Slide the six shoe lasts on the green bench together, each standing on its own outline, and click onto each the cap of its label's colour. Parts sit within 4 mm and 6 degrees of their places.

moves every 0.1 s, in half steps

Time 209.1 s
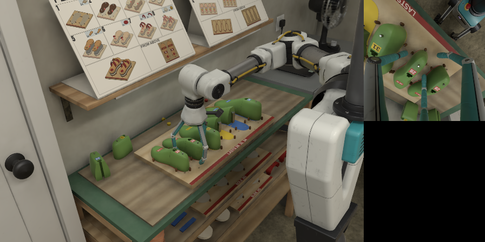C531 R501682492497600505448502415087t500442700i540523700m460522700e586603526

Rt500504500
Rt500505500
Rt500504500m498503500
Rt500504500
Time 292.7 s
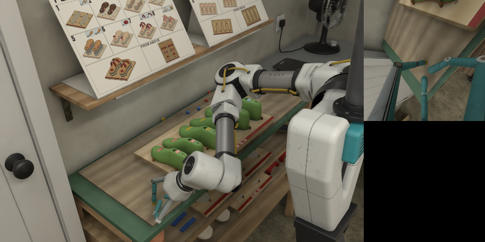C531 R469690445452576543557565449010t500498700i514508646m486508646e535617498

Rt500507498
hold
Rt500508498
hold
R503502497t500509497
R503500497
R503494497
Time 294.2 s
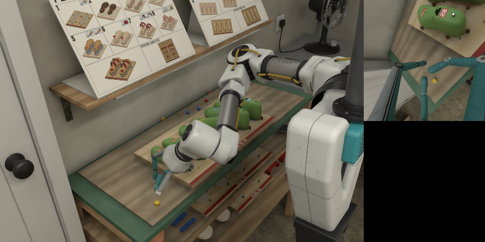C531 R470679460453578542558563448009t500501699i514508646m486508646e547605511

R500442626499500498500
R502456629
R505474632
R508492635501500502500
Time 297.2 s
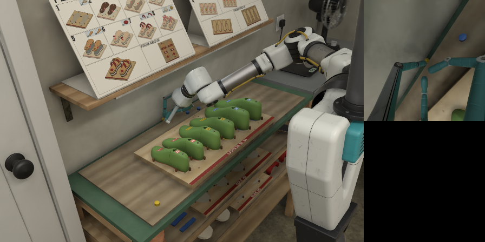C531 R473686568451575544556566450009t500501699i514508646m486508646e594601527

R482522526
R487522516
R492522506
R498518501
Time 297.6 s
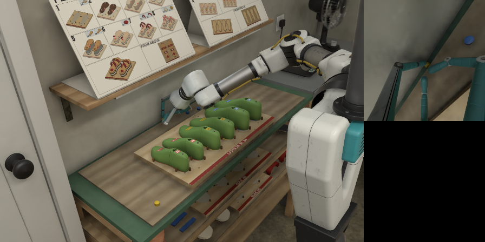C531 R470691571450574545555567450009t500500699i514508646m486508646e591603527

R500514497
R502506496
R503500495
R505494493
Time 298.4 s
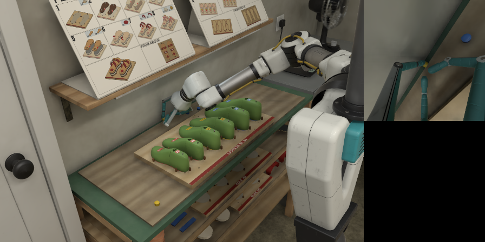C531 R471691570450574545555567450009t500499700i514508646m486508646e592604527

R511490488
R512494487
R512496487t500503499
R511498488
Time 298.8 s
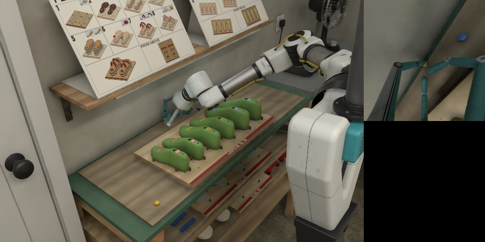C531 R473690569450574545555567450010t500498700i514508646m486508646e594604527

R508500491t500504499
R505498493
R503496495t500504499
R502492496
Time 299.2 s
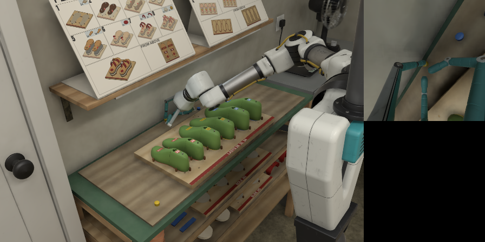C531 R474690568450574545555567450009t500499700i514508646m486508646e595604527

R500490497t500504499
R500488497
R499488496
R501488492
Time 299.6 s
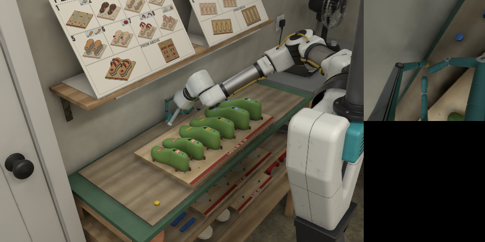C531 R474689568450574545555567450010t500503699i514508646m486508646e596603527

R501486486t500498500e498490501
R502480477
R502476469
R502476469t500499500
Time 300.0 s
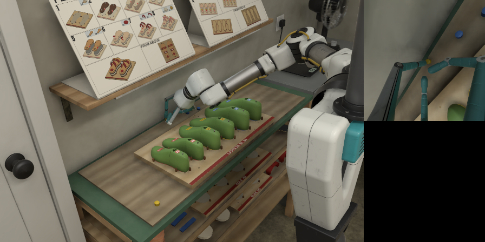C531 R474686565450574545555567450009t500501699i514508646m486508646e596601527

R501482473
R501488483
hold
hold
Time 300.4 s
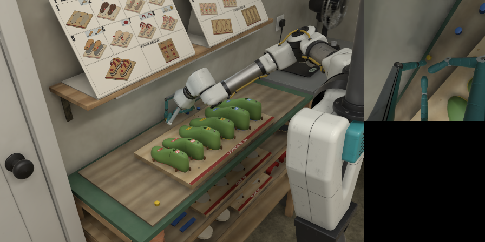C531 R474685562450574545555567450009t500500699i514508646m486508646e597600528

R500496497
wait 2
R500498503
R501500510499500498500
R501508517
R501512520497500497500
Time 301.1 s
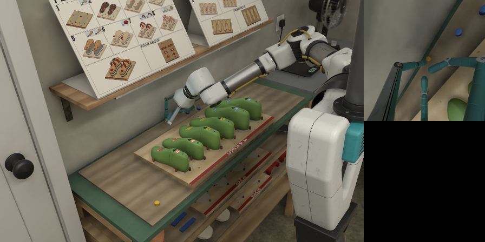C531 R474685564451575544556566450009t500500699i514508646m486508646e597600528

R501520517
R502522514497500497500
R501522507
R500516503
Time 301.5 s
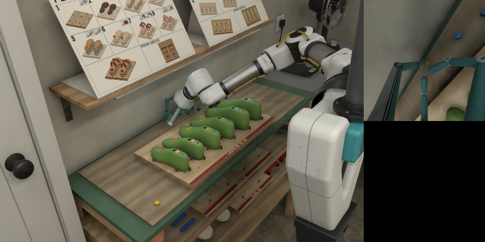C531 R475688566452576543557565449009t500500699i514508646m486508646e595601527

R500512497
hold
R498506491
R493504485
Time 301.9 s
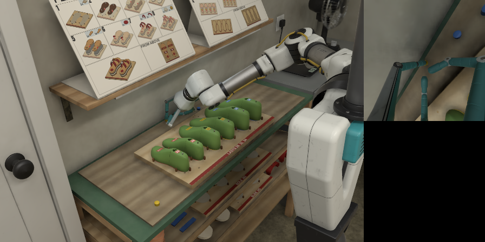C531 R475690567452576543557565449009t500499699i514508646m486508646e595602527

R482504473
R472504458t500502500
R459504443t500503500
R447502432
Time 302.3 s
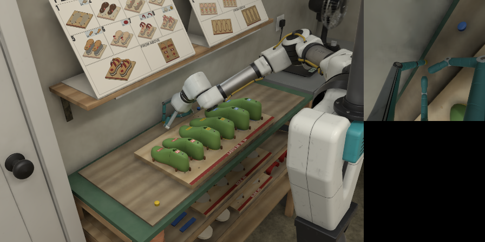C531 R472690563452576544556565449010t500497700i514508646m486508646e592603527

R439502426t500505499
R434504422
R433504421t500505499
R433504421t500505498e429508484
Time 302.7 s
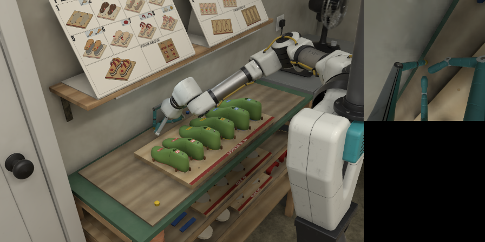C531 R462690551452576544556565449009t500498701i514508646m486508646e582604525

R433504421
R433506421t500506498
R433506421
R433506421
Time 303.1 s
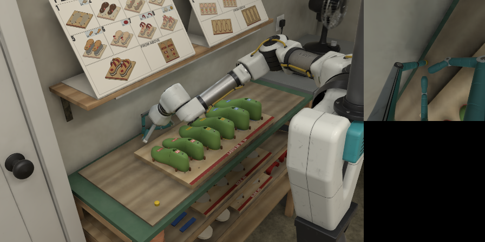C531 R452690541452576544556565449009t500500700i514508646m486508646e571605522

R433506421
R431506419
R431506419
R431506419
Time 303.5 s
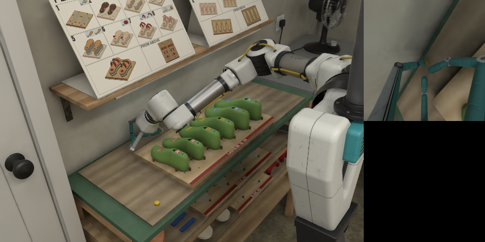C531 R441690528452576544556565449008t500500700i514508646m486508646e560607518

R434506420e427512460
R436506418e427508457
R443506417
R453506414
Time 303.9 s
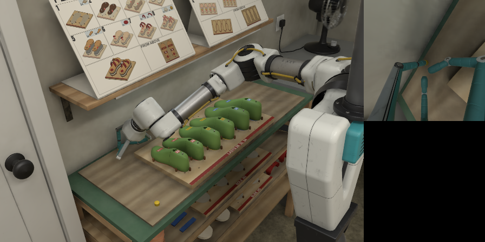C531 R430690516452576544556565449008t500500700i514508646m486508646e548608511

R470506410
R488506405
R508506404t500505498
R526506407
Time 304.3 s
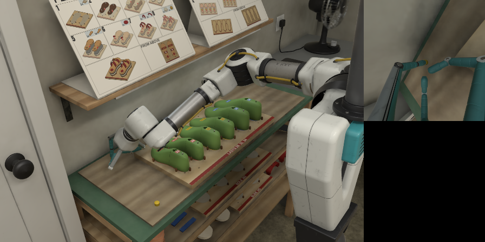C531 R427690504452576544556565449009t500499700i514508646m486508646e542609506

R544506413t500506497
R558506419
R568506426
R572506431t500505498e513504510
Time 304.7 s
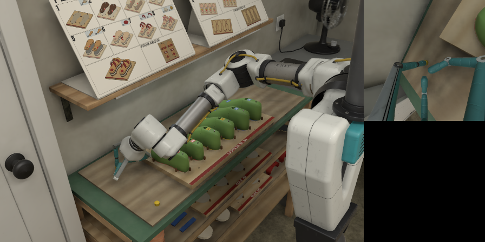C531 R435690490451576543556565449009t500500699i514508646m486508646e543611507

R575506431
R575506431
R575506431t500504499
R575506431
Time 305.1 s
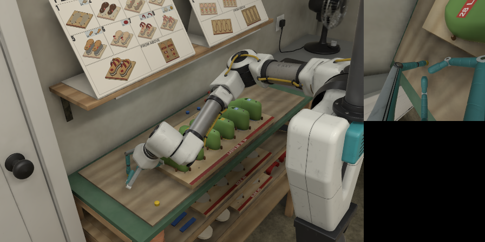C531 R446690479451576543556565449009t500501699i514508646m486508646e545611508

R575506431t500504500
R575506431
R575506431
R575506431
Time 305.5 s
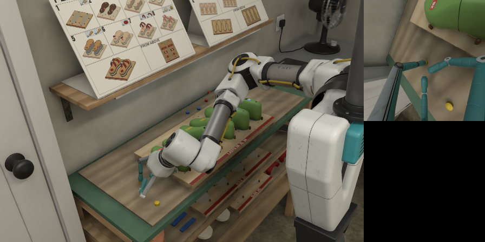C531 R458690469451576543556565449009t500500700i514508646m486508646e546614508

R575506431
R575506431
R569506436
R561506442
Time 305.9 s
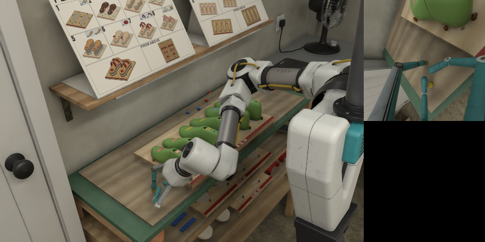C531 R469690458451576543556565449009t500500700i514508646m486508646e545618506

R548506454
R534506466t500506498
Re495504494
R512504490
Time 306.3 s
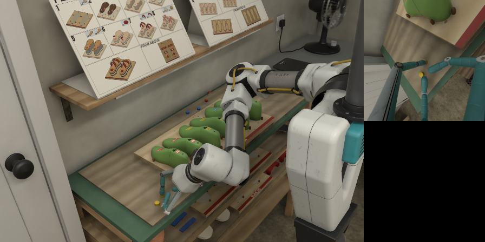C531 R475690453451576543556565449010t500498701i514508646m486508646e544620504

R508504494t500507497
hold
Rt500508496
hold
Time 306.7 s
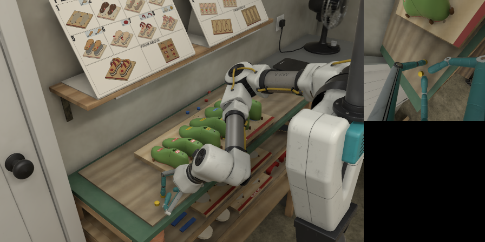C531 R476690452451576543556565449009t500499700i514508646m486508646e543620504

hold
R502504496
R502500496
R502494496t500507498
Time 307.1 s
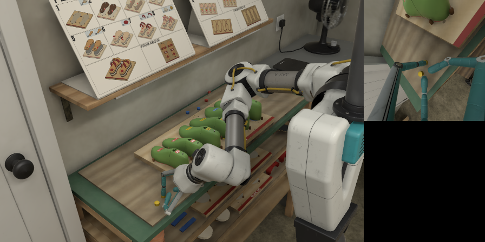C531 R476690452451576543556565449008t500500699i514508646m486508646e543620504

R504482502
R505468515
R507450536499500498500
R509434560497500497500t500495502
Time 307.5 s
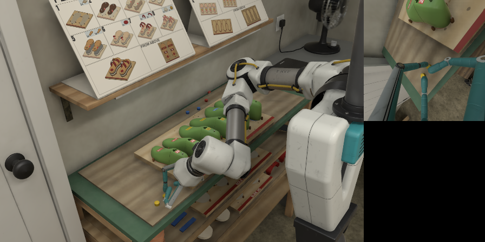C531 R477686454452576543557564449013t500507697i514508646m486508646e545617506

R512424585496500495500t500494502
R514416603496500495500
R518416614496500495500
R520420619496502495500
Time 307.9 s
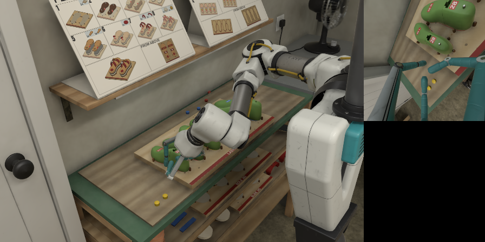C531 R479672472454579541559562447009t500501699i514508646m486508646e558606517

R520434622498502494500
R521452627498500494500
R523478632496500495500
R527500637497500497500
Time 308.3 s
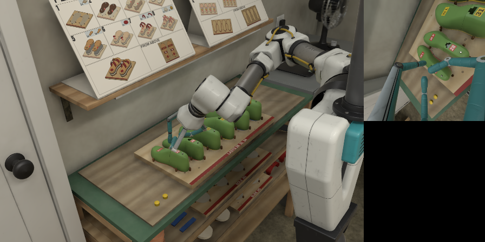C531 R482666490456581540560559446009t500501699i514508646m486508646e578598525

R527516640
R528524641499500498500
R528528641499500498500e605498506
R531530642499500498500
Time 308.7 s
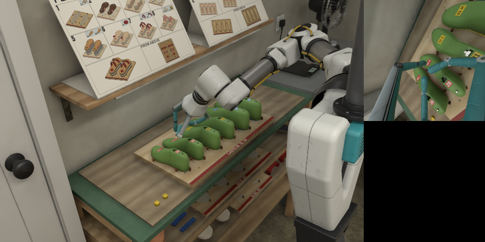C531 R487670516458582538561557445009t500501699i514508646m486508646e596598528

R530530640499500498500
R530528640
R531530642499500498500
R533528640
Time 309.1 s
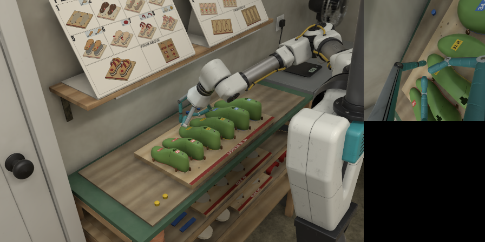C531 R491675539459583537562556445009t500501699i514508646m486508646e608598527

R536528640
R537528639500500500500
R536526632e526498496
R530524616
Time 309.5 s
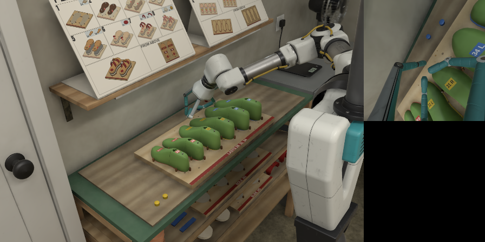C531 R496680558459583537562555444009t500501699i514508646m486508646e615598527

R524520593
R515516564
R508512538
hold
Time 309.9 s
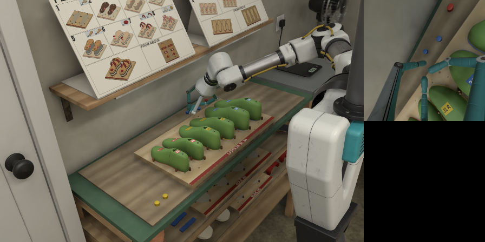C531 R499683572459583537562555444009t500501699i514508646m486508646e616598527

hold
hold
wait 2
R501498502500496500500
R503502510501490502500
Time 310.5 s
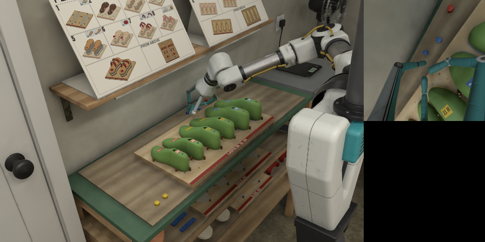C531 R499684573458583537562556445009t500501699i514508646m486508646e616598527

R508508522501482504500
R510514531502474506500
R510518531502474506500
R508518525502480506500
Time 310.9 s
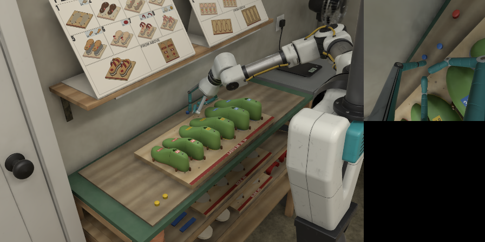C531 R500686576453582532567557453009t500501699i514508646m486508646e618599526

R505520515503488503500
R502520506
R500516500
R500512497
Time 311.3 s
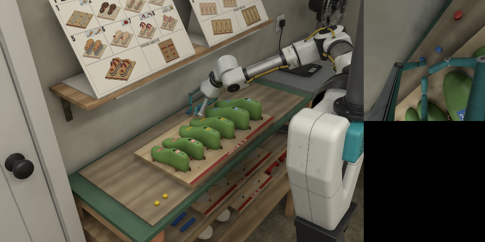C531 R500690579450581530568559457009t500501699i514508646m486508646e618600526

R497506500
R493500504
R485498510
R479496515
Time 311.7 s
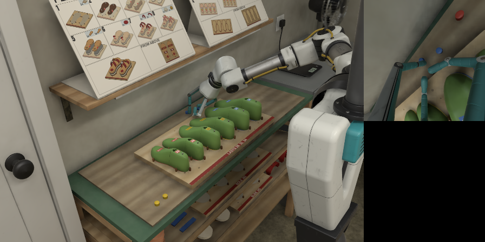C531 R499691579450581531568559457009t500501699i514508646m486508646e617600526

R479496515
R483496511
R494494505
R500490497
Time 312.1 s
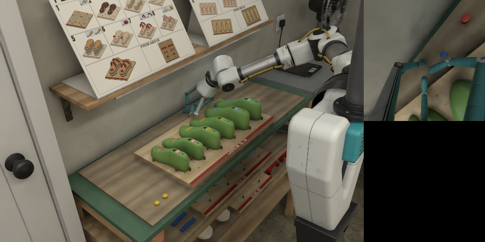C531 R496690582450581530568559457009t500501699i514508646m486508646e614600527

R505482490501502502500
R507476486501506502500
R504472480504516505500
R499468477507526505500
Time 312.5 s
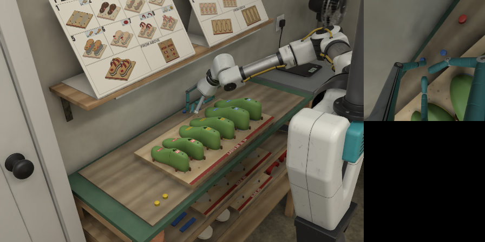C531 R497687580450580534565560454009t500501699i514508646m486508646e616600526

R496474480507528505500
R493476485507524505500
hold
R496492493
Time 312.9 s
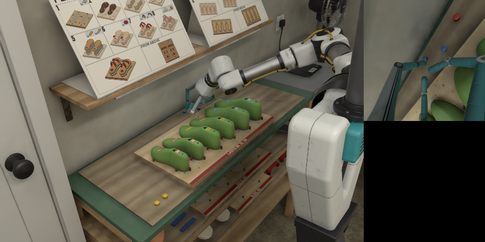C531 R497684579453578542558563448009t500501699i514508646m486508646e616602526

R499494496501502502500
hold
hold
hold
R496500501
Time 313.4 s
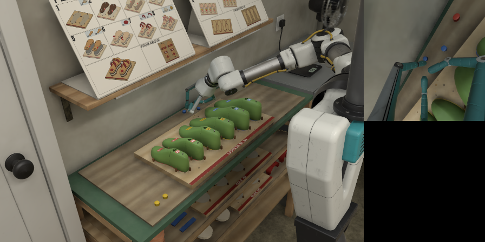C531 R497684579453577542558563448009t500501699i514508646m486508646e616602526

R492504506
R485510513
R483516517
R483522514
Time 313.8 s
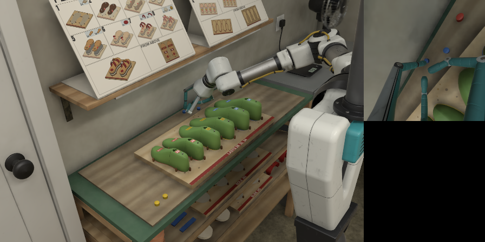C531 R495685581453577542558563448009t500501699i514508646m486508646e614603527

R488524510
R492524506
R496518501
R499512498
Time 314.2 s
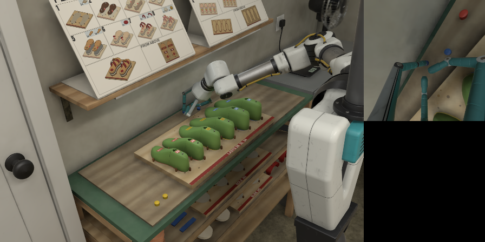C531 R493689583453577542558563448009t500501699i514508646m486508646e611605527

R499506496
R496506493
R488506489e486498502
R476506478500500500500t500500501
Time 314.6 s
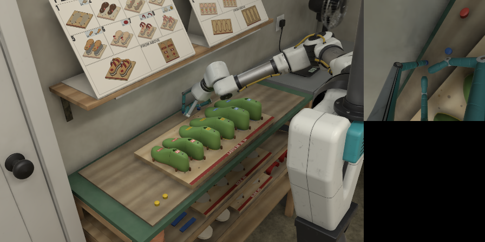C531 R492690582453577543557564448009t500499699i514508646m486508646e610605527

R463504466
R450504453
R439504441500500500500t500503499
R434504432t500504499
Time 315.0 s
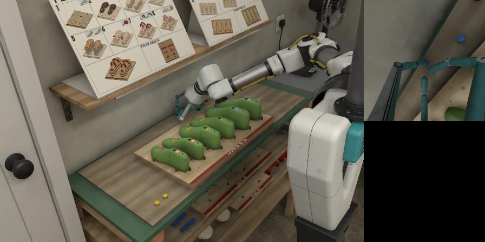C531 R485690576453577543557564448010t500497701i514508646m486508646e605606527

R434504425
R431504422500500500500t500505499
R430504421t500505498
R430504421t500506498
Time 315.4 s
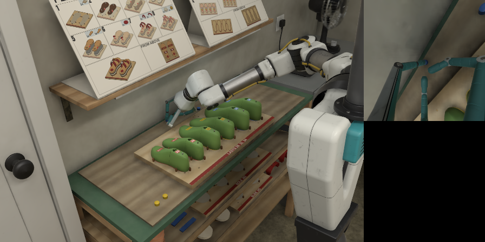C531 R474690565452576544556565449009t500499700i514508646m486508646e597608527

R431506419
R430506418
R430506418
R430506418t500505498e431510487
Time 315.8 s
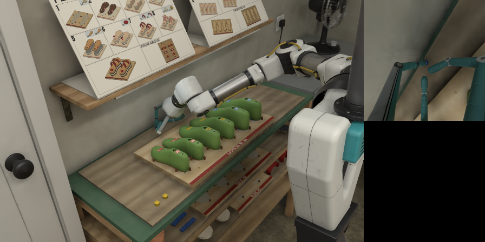C531 R463690553452576544556565449009t500499700i514508646m486508646e587610525

R431506419
R431506419
R431506419
R431506419
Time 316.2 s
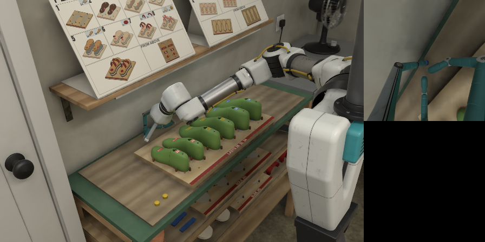C531 R452690541452576544556565449009t500501699i514508646m486508646e576611523

R431506419
R431506419
R430506418
R431506419
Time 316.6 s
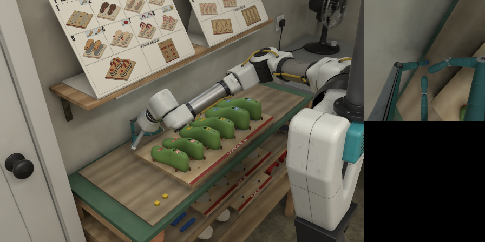C531 R442690529452576544556565449009t500501699i514508646m486508646e564613518

R431506419
R433506418t500503499
R434506417e427508457
R443506415e432506458
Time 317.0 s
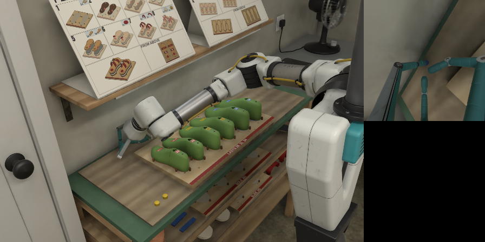C531 R431690517452576544557564449008t500500699i514508646m486508646e552615512

R453506411
R471506407t500504500
R487506401
R498506396
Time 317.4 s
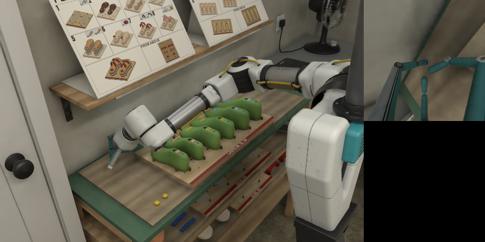C531 R427690505452576544556565449010t500498701i514508646m486508646e544616506

R506506395t500506498
R511506396
R518506398t500507497
R529506402
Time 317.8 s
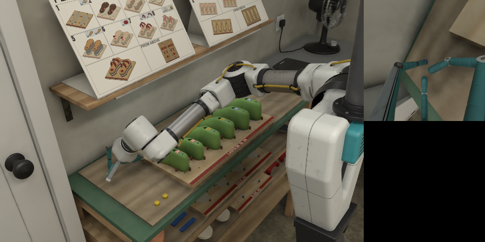C531 R428690489452576543556565449010t500498701i514508646m486508646e540618502

R541506410t500508496
R555506414
R566506420t500507497
R573506425
